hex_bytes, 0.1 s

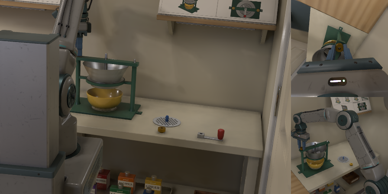R -232 428 1835, 1 100 2, -27 -1 96, 25. Camera 1468, 2 31 95, 100 -6 0

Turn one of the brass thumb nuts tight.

80A802801804806AC3FFE
